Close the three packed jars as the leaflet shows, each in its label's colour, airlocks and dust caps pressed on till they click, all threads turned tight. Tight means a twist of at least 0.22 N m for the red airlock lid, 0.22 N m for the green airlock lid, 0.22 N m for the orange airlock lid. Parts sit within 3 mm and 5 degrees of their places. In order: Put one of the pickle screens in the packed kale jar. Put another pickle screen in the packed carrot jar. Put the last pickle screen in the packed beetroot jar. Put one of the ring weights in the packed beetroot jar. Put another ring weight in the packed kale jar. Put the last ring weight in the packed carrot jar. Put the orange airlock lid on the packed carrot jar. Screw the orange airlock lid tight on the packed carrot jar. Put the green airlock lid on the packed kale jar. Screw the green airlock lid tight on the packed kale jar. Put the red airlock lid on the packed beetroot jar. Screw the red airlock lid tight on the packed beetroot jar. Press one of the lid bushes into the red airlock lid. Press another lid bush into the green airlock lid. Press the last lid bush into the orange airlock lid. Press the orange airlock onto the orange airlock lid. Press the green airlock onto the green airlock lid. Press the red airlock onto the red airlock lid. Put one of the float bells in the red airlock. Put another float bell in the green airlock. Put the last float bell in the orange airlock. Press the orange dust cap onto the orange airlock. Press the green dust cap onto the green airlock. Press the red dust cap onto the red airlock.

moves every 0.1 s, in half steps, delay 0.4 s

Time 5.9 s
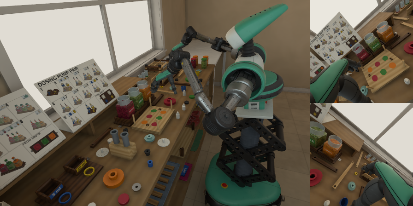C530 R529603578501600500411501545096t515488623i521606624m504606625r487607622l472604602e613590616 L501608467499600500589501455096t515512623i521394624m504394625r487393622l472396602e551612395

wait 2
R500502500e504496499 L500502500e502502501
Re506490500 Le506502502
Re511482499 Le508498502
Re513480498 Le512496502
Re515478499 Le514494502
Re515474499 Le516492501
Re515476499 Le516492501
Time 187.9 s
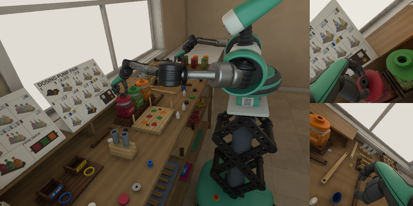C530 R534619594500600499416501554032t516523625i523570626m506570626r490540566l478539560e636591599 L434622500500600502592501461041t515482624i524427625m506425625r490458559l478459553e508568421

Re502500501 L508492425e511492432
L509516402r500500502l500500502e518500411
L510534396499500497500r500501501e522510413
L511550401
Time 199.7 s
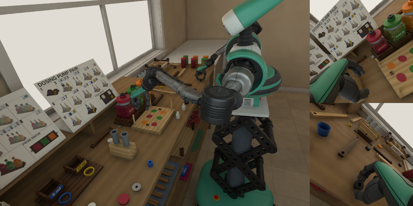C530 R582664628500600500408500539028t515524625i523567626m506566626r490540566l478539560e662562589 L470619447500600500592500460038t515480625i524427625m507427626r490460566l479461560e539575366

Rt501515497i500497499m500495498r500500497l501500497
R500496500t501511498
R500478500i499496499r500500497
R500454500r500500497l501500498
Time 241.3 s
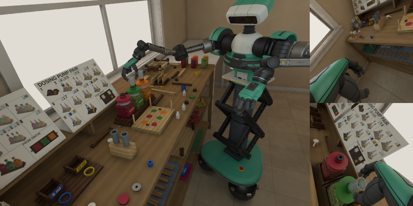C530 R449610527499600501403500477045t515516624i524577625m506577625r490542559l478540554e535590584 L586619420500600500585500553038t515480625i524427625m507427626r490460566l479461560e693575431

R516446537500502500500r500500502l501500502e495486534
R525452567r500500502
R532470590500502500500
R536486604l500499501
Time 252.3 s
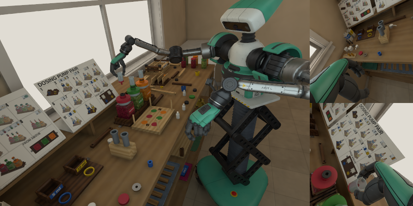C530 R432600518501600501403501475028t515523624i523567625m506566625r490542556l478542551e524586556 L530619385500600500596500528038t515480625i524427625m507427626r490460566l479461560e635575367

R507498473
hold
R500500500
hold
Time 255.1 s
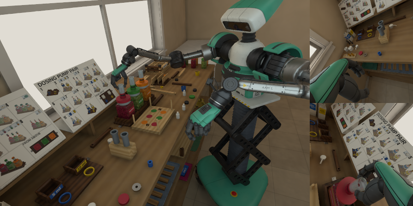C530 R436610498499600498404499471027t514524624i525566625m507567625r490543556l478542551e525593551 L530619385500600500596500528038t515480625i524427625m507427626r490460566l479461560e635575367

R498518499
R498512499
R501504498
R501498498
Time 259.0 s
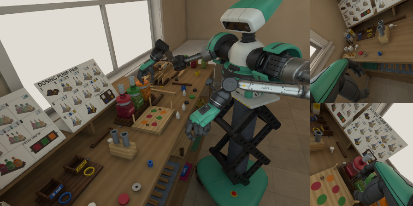C530 R479608499499600499400499496034t515522624i524571625m506571625r490540566l478539560e531604568 L530619385500600500596500528038t515480625i524427625m507427626r490460566l479461560e635575367

R587572484501516498500e496482505
R578584485501514498500e494486498
R563588489501510498500e492484498
R542590493501506498500e497496497
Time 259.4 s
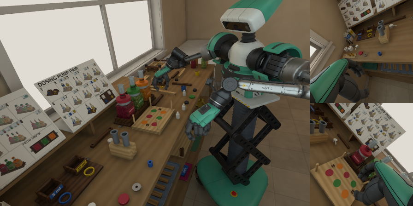C530 R500619495499600500400499509034t515522624i524571625m506571625r490540566l478539560e533603572 L530619385500600500596500528038t515480625i524427625m507427626r490460566l479461560e635575367

R525580495e503510499
R513564498
R506544500
hold
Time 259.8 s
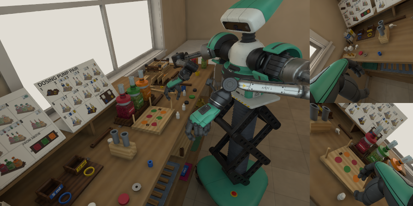C530 R515636493499600500402499518034t515522624i524571625m506571625r490540566l478539560e532600573 L530619385500600500596500528038t515480625i524427625m507427626r490460566l479461560e635575367

R500504500
hold
hold
hold
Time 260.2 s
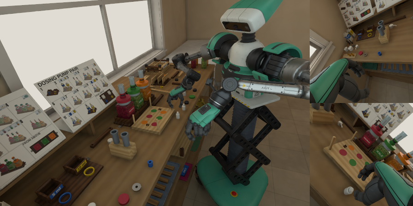C530 R517648492500600501402500519034t515522624i524571625m506571625r490540566l478539560e532603572 L530619385500600500596500528038t515480625i524427625m507427626r490460566l479461560e635575367

hold
R500498500
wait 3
R507514498t500505500i500496500m500495500
R512528495498502499500
R513538498t500505500i500496500m500495500
R509538499t500504500i500496500m500495500
R504534499t500504500i500496500m500495500
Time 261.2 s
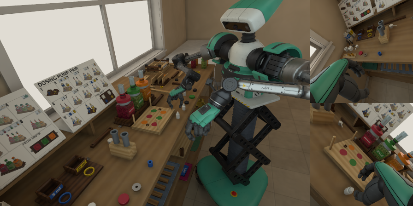C530 R517648492500600500402500519034t515522624i524571625m506571625r490540566l478539560e533603573 L530619385500600500596500528038t515480625i524427625m507427626r490460566l479461560e635575367

R503526499i500496500m500495500
R500514500t500504500i500495500m500495500
Rt500504500i500495500m500495500
Ri500495500m500495500
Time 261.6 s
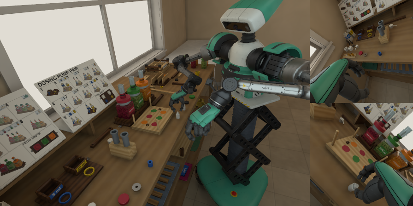C530 R520655491500600500402500520023t515527624i524566625m506566625r490540566l478539560e534606572 L530619385500600500596500528038t515480625i524427625m507427626r490460566l479461560e635575367

Rt500504500i500495500m500495500
Rt499504500i500495500m500495500
Rt499500500i500495500m500499500
Ri500495500
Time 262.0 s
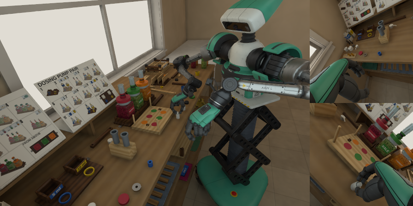C530 R520659491500600500402500520013t515532624i524560625m506559625r490540566l478539560e534608572 L530619385500600500596500528038t515480625i524427625m507427626r490460566l479461560e635575367

Rt500504498i500499499m500497498
R502496501t501510498i499498499m500495498r500500497l501500498
R502480501500498500500t501507499i499500499m500496499
R500458500r500500497l501500497e491480501
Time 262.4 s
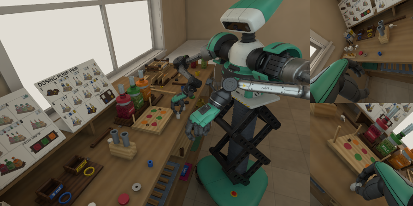C530 R520659491500600500402500520006t515534625i524554626m507556626r490540566l478539560e534608572 L530619385500600500596500528038t515480625i524427625m507427626r490460566l479461560e635575367

R498430499500496500500t500504499m499496498r500500497e487468500
R496408499500494500500i500498499r500500497l500500498e487462502
R491396501501490498500l500501498e486454504
R484392503501488498500t499506498r500501498e484430510
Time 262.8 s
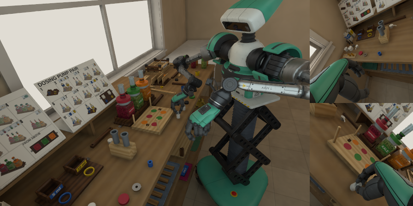C530 R520657491500600500402500519004t516535624i524553625m507556626r490540564l479539558e534607572 L530619385500600500596500528038t515480625i524427625m507427626r490460566l479461560e635575367

R468392507500486500500l500501498e488412519
R455396509500486500500t499507497m500496498r500501498e495418522
R440408510501486498500t499504499r500501498e503444524
R427416512500484500500r500501499e508460521
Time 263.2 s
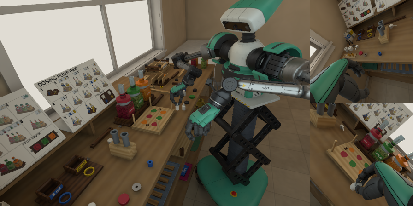C530 R519640491500600499401500515004t516535625i524553625m506555626r490540561l479540555e531599573 L530619385500600500596500528038t515480625i524427625m507427626r490460566l479461560e635575367

R415426517500484500500
R408438519500484500500t499505499i499499500m500496499
R403446519500484500500t499506498
R400452518499484502500t499507498m500496498
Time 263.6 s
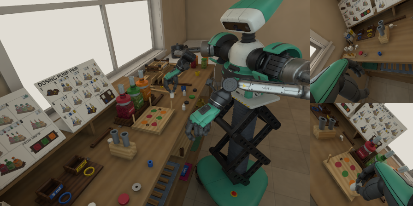C530 R510619493500600500400500505004t516535624i524553625m506555626r490541559l478541554e530584577 L530619385500600500596500528038t515480625i524427625m507427626r490460566l479461560e635576367

R398456515499486502500i500498499m500495497r500500499l500500499
R397458513499486502500
R394462510499486502500m499495498
R393468507499488502500
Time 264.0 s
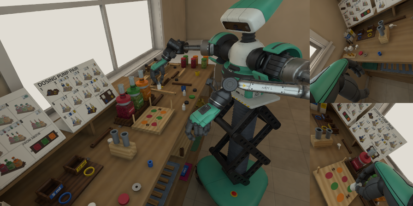C530 R491605496501600501400501493004t516535625i523553625m506555626r490542559l478541553e531579580 L530619385500600500596500528038t515480625i524427625m507427626r490460566l479461560e635575367

R391474505499490502500
R392478501499492502500
R398486497499494502500
R408490491
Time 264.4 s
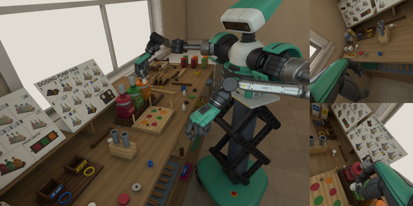C530 R470596499501600500402501482004t516535624i524553625m507555626r490542558l478541553e530577576 L530619385500600500596500528038t515480625i524427625m507427626r490460566l479461560e635575367

R427498491
R446500493
R470502496
hold
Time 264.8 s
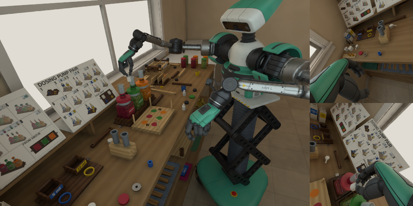C530 R447591499502600500403502476004t515535624i524553625m506555626r490542558l478541553e525573563 L530619385500600500596500528038t515480625i524427625m507427626r490460566l479461560e635575367

Rt499506498i499500500
Rt499505498m500496498
Rr500500501l501500501
Ri500499500
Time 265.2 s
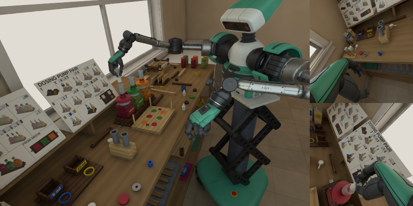C530 R435591498501600500403501475004t515535624i524553625m506555626r490542558l478541553e524570551 L530619385500600500596500528038t515480625i524427625m507427626r490460566l479461560e635575367

R501500498
R501500498
hold
hold
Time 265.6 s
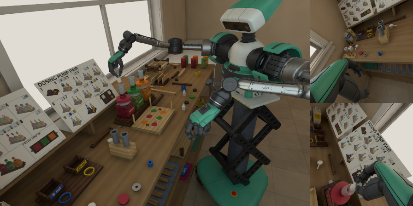C530 R435591498500600500403500476004t515535624i523554625m506555626r490542558l478541553e524570552 L530619385500600500596500528038t515480625i524427625m507427626r490460566l479461560e635575367

R503516503499500508500
R505530504500500515500
R505534504
R504526501e503512518
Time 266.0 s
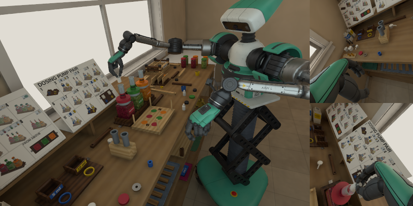C530 R435591497500600500403500476004t515535624i523553625m506555626r490542559l479541553e524570551 L530619385500600500596500528038t515480625i524427625m507427626r490460566l479461560e635575367

R502522501t498504499r500500501l500500501e503504511
R500520500
R501520498
R502522501
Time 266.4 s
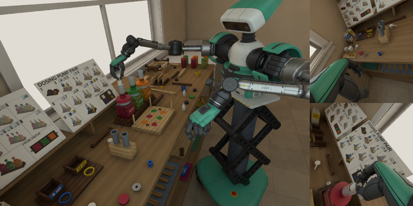C530 R436596498494600500403494476004t515535624i523553625m506555626r490542559l479541553e524575557 L530619385500600500596500528038t515480625i524427625m507427626r490460566l479461560e635575367

R499520502
R499518502
hold
R500504500
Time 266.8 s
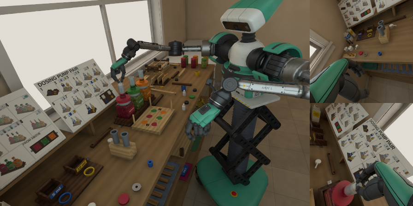C530 R436601498494600500403494476004t515535624i523553625m506555626r490542560l479541554e524576559 L530619385500600500596500528038t515480625i524427625m507427626r490460566l479461560e635575367

hold
hold
hold
hold
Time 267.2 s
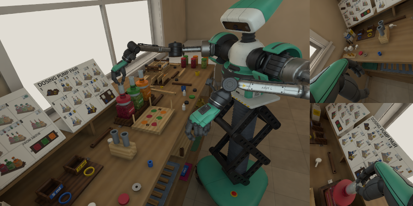C530 R436604498494600500403494476004t515535624i523553625m506555626r490542560l479541554e524578560 L530619385500600500596500528038t515480625i524427625m507427626r490460566l479461560e635575367

hold
R501498503
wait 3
R500500500t500503499m500498499
R500502500t499500500m500499500
Rt500499500i500501500m500501500
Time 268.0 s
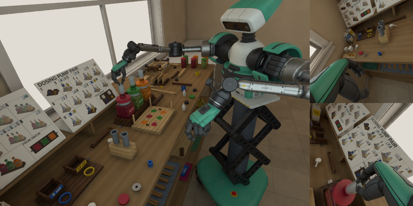C530 R436604498494600500403494476004t515535624i523553625m506555626r490542560l479541554e524578560 L530619385500600500596500528038t515480625i524427625m507427626r490460566l479461560e635575367

Rt500498500i500502500m500502500
Rt500497500i500503500m500502499
Rt500496500i500504500m500503499
Rt500494500i500504500m500504500
Rt500493500m500503500
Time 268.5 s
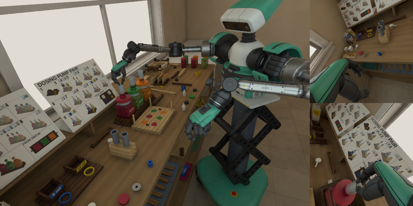C530 R436604498494600500403494476005t515534624i523553625m506556626r490542560l479541554e524578560 L530619385500600500596500528038t515480625i524427625m507427626r490460566l479461560e635575367

hold
Rt500499500i500503500m500502500r500500502l500500501
R502496501499498502500t500500501i500506500m500505500r500498503l500500502
R510486501499496502500t500495501i500512501m500510500r500499505l500500503
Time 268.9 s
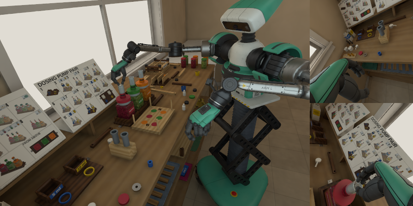C530 R436604498494600500403494476011t515532624i523557625m506560625r490542560l479541554e524578560 L530619385500600500596500528038t515480625i524427625m507427626r490460566l479461560e635575367

R524476504500492500500r500499503l500500502
R549482510501484498500r500500502l500500502
R577500514501474498500r500500502
R595516518503464499500
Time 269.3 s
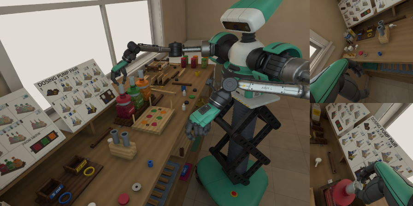C530 R436604498494600499403494475019t515528624i523561625m506563625r490541562l478541555e525578560 L530619385500600500596500528038t515480625i524427625m507427626r490460566l479461560e635575367

R603524521503458499500l501498502e539518588
R603530519501452496500e544514584
R604532517501448496500l500499501
R602532516501444496500
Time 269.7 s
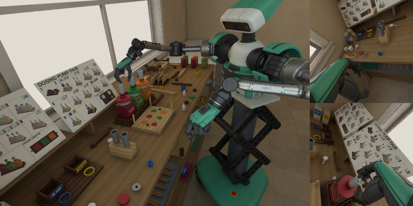C530 R446602500494600499407494465033t514523625i523571626m506571625r490540565l478541558e527580569 L530619385500600500596500528038t515480625i524427625m507427626r490460566l479461560e635575367

R603532519501442496500
R603532519502440494500
R601532518504440495500
R601534518503440497500
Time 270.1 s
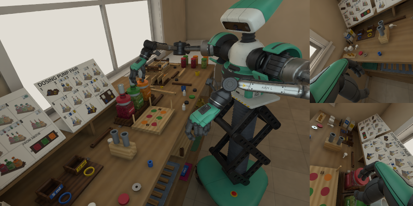C530 R467607504494600499423495436034t514522625i523571626m506571625r490540566l479539560e536583587 L530619385500600500596500528038t515480625i524427625m507427626r490460566l479461560e635575367

R602534516501440496500
R602534516501442496500
R601534518501446496500
R599542517501450496500
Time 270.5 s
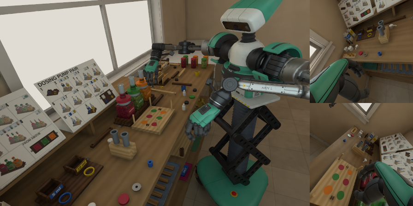C530 R488614508496600499455497411034t514522625i523571626m506571625r490540566l478539560e546585598 L530619385500600500596500528038t515480625i524427625m507427626r490460566l479461560e635575367

R594552516501454496500
R584564514503458497500
R572576513503464497500
R552580508501478496500
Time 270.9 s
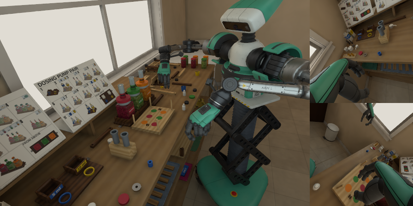C530 R509621512497600499494499400034t514522625i523571626m506571625r490540566l478539560e555585606 L530619385500600500596500528038t515480625i524427625m507427626r490460566l479461560e635575367

R534578507501490498500
R518566504
R508550502
R502528501
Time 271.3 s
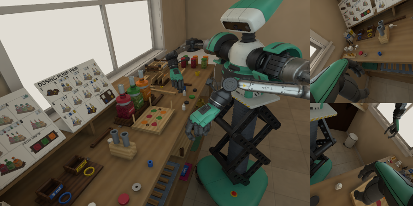C530 R527634515498600500524500403034t514522625i523571626m506571625r490540566l478539560e561584610 L530619385500600500596500528038t515480625i524427625m507427626r490460566l479461560e635575367

hold
hold
hold
hold
